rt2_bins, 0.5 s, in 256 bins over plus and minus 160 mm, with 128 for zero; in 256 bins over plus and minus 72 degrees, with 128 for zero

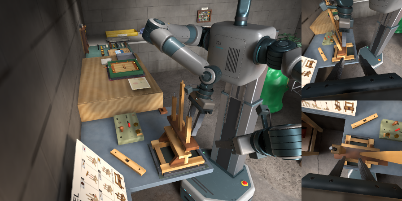R 509 139 194, 23 -9 -97, -35 -94 0, 51. L 532 334 267, -27 -70 -66, -94 35 0, 60. Base. Camera 1054 623 759, -49 -71 -50, -81 58 -3

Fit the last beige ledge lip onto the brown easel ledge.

0 126 128 125 127 125 127 174 128 128 128 128 128 128 136 128 128 128
